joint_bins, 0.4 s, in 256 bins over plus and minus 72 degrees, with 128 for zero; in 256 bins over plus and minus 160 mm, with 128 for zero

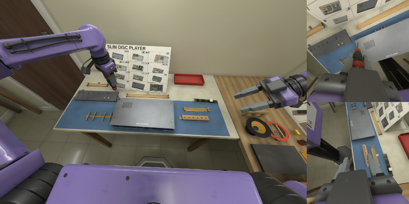R joints 126 101 76 116 -6 -115 -24, 361 -332 259, 3 71 -71, 100 -3 0, 55. L joints 138 43 48 99 -29 -97 35, 507 236 207, 0 1 -100, -58 -82 -1, 30. Torso joints 665. Base. Head 2 55. Camera 121 2 590, 57 2 -82, 4 -100 0

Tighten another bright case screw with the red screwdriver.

128 128 128 128 128 128 128 150 114 135 147 129 124 115 47 56 127 128 128 128 128 128
